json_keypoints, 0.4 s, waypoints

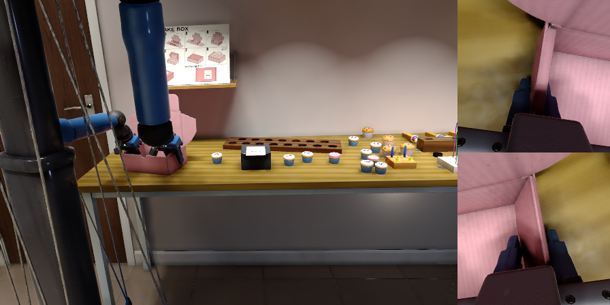R 482 -32 37, 47 0 -88, 1 -100 0, 36. L 483 166 25, 45 1 -89, 0 -100 -1, 13. Base. Camera -672 -720 493, 89 34 -31, 35 -94 -4
{"right": {"points": [426.0, -33.0, 142.4, 482.2, -4.7, 36.6, 482.7, -60.2, 36.6]}, "left": {"points": [429.4, 165.7, 132.0, 483.3, 149.9, 24.7, 483.2, 182.9, 24.9]}, "base": [0.0, 0.0, 0.000]}

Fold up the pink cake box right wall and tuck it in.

{"right": {"points": [429.0, -34.8, 145.3, 484.9, -17.8, 38.7, 485.0, -57.6, 39.8]}, "left": {"points": [427.0, 167.0, 118.2, 483.0, 156.9, 12.1, 483.1, 176.9, 12.1]}, "base": [0.0, 0.1, 0.000]}
